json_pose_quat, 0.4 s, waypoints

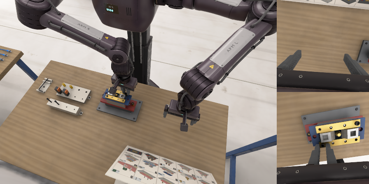R 351 84 150, 0 -1 -100, -8 -100 1, 15. L 423 362 172, 0 0 -100, 1 -100 0, 110. Base. Camera 709 287 857, -46 -18 -87, -31 95 -3
{"right": {"position": [0.351, 0.084, 0.150], "rotation": [0.003, 0.999, -0.038, 0.000], "gripper": 0.015}, "left": {"position": [0.423, 0.362, 0.172], "rotation": [0.001, 1.000, 0.003, 0.000], "gripper": 0.110}, "base": [0.000, 0.000, 0.000]}

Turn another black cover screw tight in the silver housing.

{"right": {"position": [0.351, 0.082, 0.150], "rotation": [0.004, 0.989, 0.147, 0.000], "gripper": 0.002}, "left": {"position": [0.423, 0.361, 0.172], "rotation": [0.000, 1.000, 0.008, 0.000]}, "base": [0.000, 0.000, 0.001]}
